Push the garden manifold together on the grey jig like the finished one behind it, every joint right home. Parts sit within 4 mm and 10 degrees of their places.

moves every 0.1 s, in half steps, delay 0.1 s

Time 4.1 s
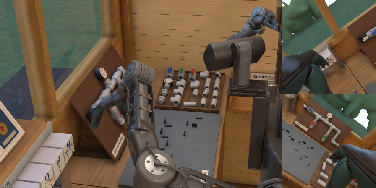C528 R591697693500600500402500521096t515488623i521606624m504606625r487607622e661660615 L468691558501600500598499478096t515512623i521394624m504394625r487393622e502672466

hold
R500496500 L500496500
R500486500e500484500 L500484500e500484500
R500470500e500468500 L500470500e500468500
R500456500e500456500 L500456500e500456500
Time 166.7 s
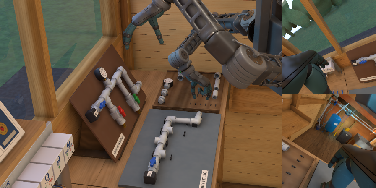C528 R560746705500600499596500472028t515517624i515576626m506544574r490541566e583682781 L497635597500600501599499512096t515512623i521394624m504394625r487393622e570635540

R537498608502510498500
R536500606502510498500
R536500606500508500500
R538500606500508500500
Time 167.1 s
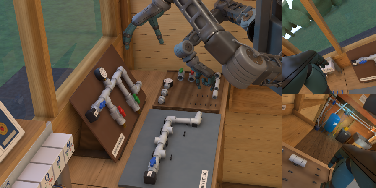C528 R566746724500600499594500466028t515517624i515576626m506544574r490541566e597670788 L497635597500600501599499512096t515512623i521394624m504394625r487393622e570635540

R536500606500508500500
R536500606500508500500
R536500606500508500500e564440494
R536500606502510500500e562452492
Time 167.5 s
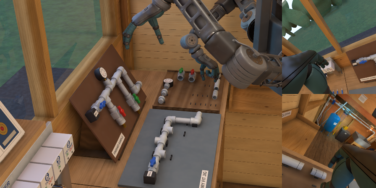C528 R574746746500600499592500460028t515517624i515576626m506544574r490541566e613653791 L497635597500600501599499512096t515512623i521394624m504394625r487393622e570635540

R536500606502510500500e551456489
R536500606500508498500
R536500606500508498500
R534502606500508500500
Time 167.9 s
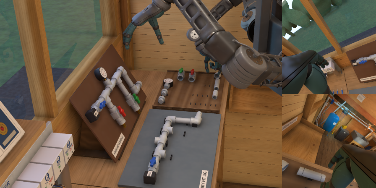C528 R582746771500600499589499454028t515517624i515576626m506544574r490541566e625642788 L497635597500600501599499512096t515512623i521394624m504394625r487393622e570635540

R536506604502508500500
R534514592502508500500
R527524575502506500500
R517532549500504500500
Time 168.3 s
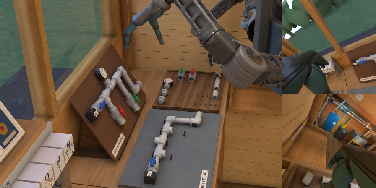C528 R588748788500600499586500449028t515517624i515576626m506544574r490541566e628639787 L497635597500600501599499512096t515512623i521394624m504394625r487393622e570635540

R508532528
R503522510
R500508504502500500500
R500502500
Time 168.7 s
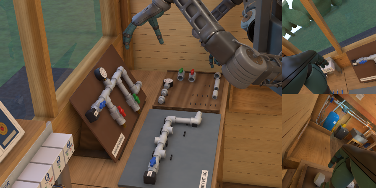C528 R590753794500600499585499448028t515517624i515576626m506544574r490541566e626642788 L497635597500600501599499512096t515512623i521394624m504394625r487393622e570635540

hold
hold
R500508500
R500520500
R500532500
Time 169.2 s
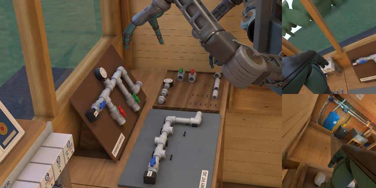C528 R589754794500600499585500448028t515517624i515576626m506544574r490541566e625643788 L497635597500600501599499512096t515512623i521394624m504394625r487393622e570635540

R500536500
R500536500
R500532500
R500526500
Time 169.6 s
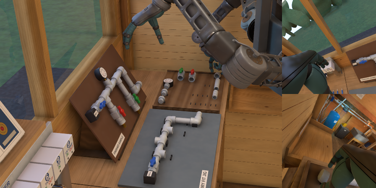C528 R589762794500600499585499448028t515517624i515576626m506544574r490541566e621647790 L497635597500600500599499512096t515512623i521394624m504394625r487393622e570635540

R500516500
R500508500
hold
hold
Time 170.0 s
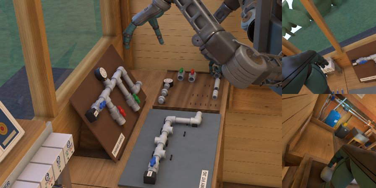C528 R589765794500600499585499448028t515517624i515576626m506544574r490541566e620648790 L497635597500600500599499512096t515512623i521394624m504394625r487393622e570635540

R500500500
Rt500505500i500494500
R500500500500502500500t500511500
Rt500507500i500494500
Rt500504500i500494500
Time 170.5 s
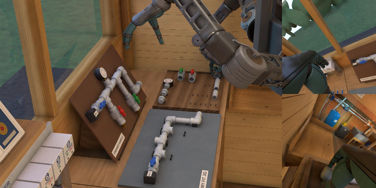C528 R589765793500600499585500447018t515524625i515571626m506543574r490541566e620648790 L497635597500600501599499512096t515512623i521394624m504394625r487393622e570635540

Ri500495499
Rt501508498i501491498m500500498r500500499
Rt501515496i502486496m500500497r500500497
Rt501516496i502485496m500500497
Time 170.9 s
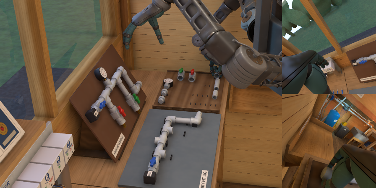C528 R589765794500600499585500447017t515525624i515569625m507544572r490541564e620648790 L497635597500600500599499512096t515512623i521394624m504394625r487393622e570635540

R500498500t501517496i502484496m500500497r500500497
R500486500m500500497r500500497
R500468500m500500497
R498448496500498500500m500500497r500500497
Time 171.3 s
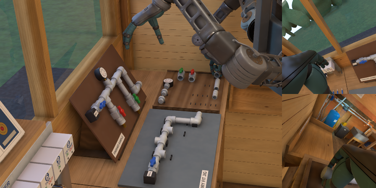C528 R590763794500600499585500447016t515525624i515569625m507544569r490541561e621648790 L497635597500600500599499512096t515512623i521394624m504394625r487393622e570635540

R497432488500496500500
R490430461500494500500m500500497r500501497
R480440431500492500500
R472462405500490500500
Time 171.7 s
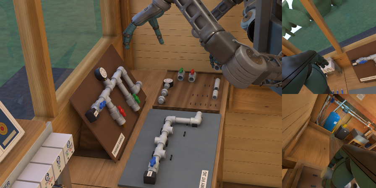C528 R587748786500600500587500451016t515525624i515569625m507544565r490542557e627639787 L497635597500600501599499512096t515512623i521394624m504394625r487393622e570635540

R470482396500490500500m500501498r500501499
R467496392498490500500
R467500390498490500500e471536512
R467500390500490500500e465544514
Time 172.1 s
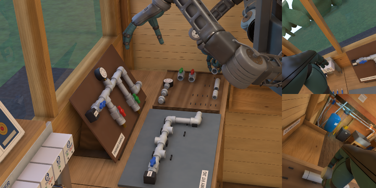C528 R581746764500600500591500458016t515525624i515569625m507545563r490542556e624643788 L497635597500600500599499512096t515512623i521394624m504394625r487393622e570635540

R467500390500490500500
R467500392498490500500
R469500392498490500500
R467500392500490500500
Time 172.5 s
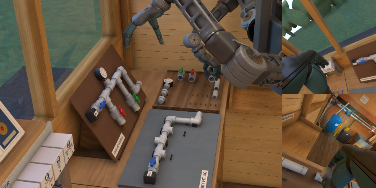C528 R575746741500600500593500465016t515525624i515569625m507545563r490543556e613654791 L497635597500600500599499512096t515512623i521394624m504394625r487393622e570634540

R467500390500490500500
R467500390498490500500
R469502392498490500500
R468508394500490500500
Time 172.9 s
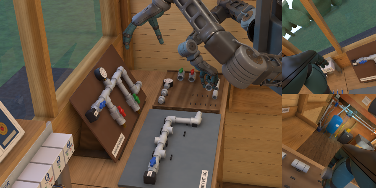C528 R569746719500600499596500472016t515525624i515569625m507545563r490543556e596671788 L497635597500600500599499512096t515512623i521394624m504394625r487393622e570634540

R470514396500490500500
R475528411498492500500
R482542433498494500500
R490548463500496500500e466536472
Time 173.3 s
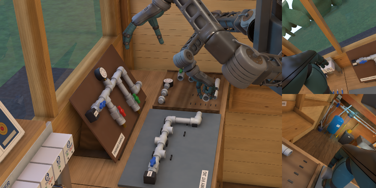C528 R563751701501600499597499477016t515525624i515569625m507545563r490543556e581687779 L497635597500600500599499512096t515512623i521394624m504394625r487393622e570634540

R495542482
R498526496
R500510500
hold
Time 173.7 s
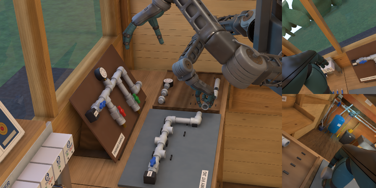C528 R563757698500600499598499478016t515525624i515569625m507545563r490543556e578690776 L497635597501600500599499512096t515512623i521394624m504394625r487393622e570635540

hold
R494502498
R486506499500498500500
R478510497
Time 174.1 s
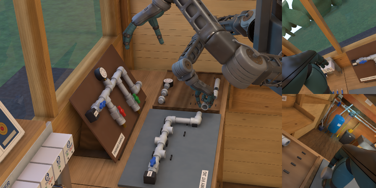C528 R562757698500600499598499478016t515525624i515569625m507545563r490543556e578690776 L497635597500600501599499512096t515512623i521394624m504394625r487393622e570635540

R478512497
R478514497500498500500
R480514497
R486516499
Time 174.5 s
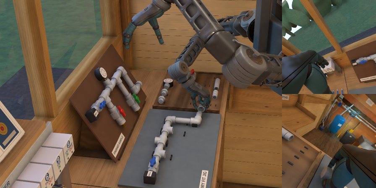C528 R557760697501600499598499480016t515525624i515569625m507545563r490543556e575693773 L497635597500600500599499512096t515512623i521394624m504394625r487393622e570635540

R492516500
R498514500
R500510500
R500506500
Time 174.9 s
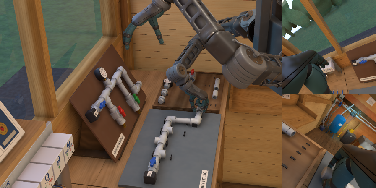C528 R556763697501600499598499480016t515525624i515569625m507545563r490543556e575694772 L497635597500600500599499512096t515512623i521394624m504394625r487393622e570635540

hold
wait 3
R500502500
R500504500
R500506500
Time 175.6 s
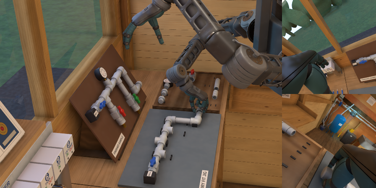C528 R556763697500600499598499480016t515525624i515569625m507545563r490543556e575694772 L497635597500600500599499512096t515512623i521394624m504394625r487393622e570635540

R500506500
hold
R500504500
R500506500
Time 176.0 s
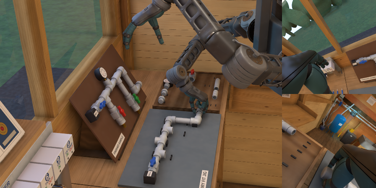C528 R556764697500600499598499480016t515525624i515569625m507545563r490543556e575695772 L497635597500600500599499512096t515512623i521394624m504394625r487393622e570635540

hold
R502508500
R502510500
R500500500
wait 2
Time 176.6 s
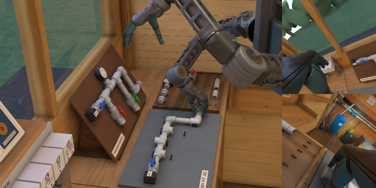C528 R556765697500600499598499480016t515526624i515569625m507545563r490543556e575695772 L497635597500600501599500512096t515512623i521394624m504394625r487393622e570635540

R502502500
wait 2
L502500500
R500500496
R500500492
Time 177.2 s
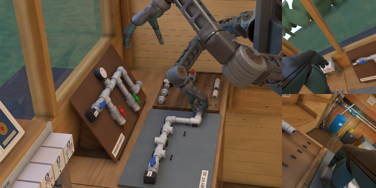C528 R556765697500600499598499480016t515525624i515569625m507545563r490543556e575695772 L497635597500600501599499512096t515512623i521394624m504394625r487393622e570635540

R499500488
R497500488
R497500490
R497500490
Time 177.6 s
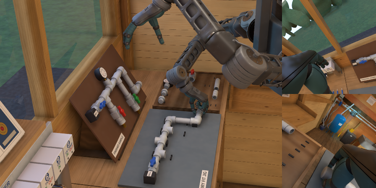C528 R556764695501600499598499480016t515525624i515569625m507545563r490543556e574696771 L497635597500600500599499512096t515512623i521394624m504394625r487393622e570635540

R499500490
R497500490
R498500492
R498500494
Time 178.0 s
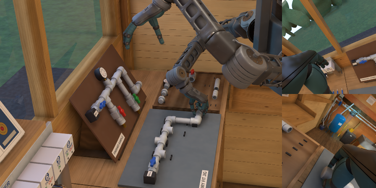C528 R555764694501600499598499480016t515525624i515569625m507545563r490543556e573697770 L497635597500600500599499512096t515512623i521394624m504394625r487393622e570635540

R500500496
hold
hold
hold
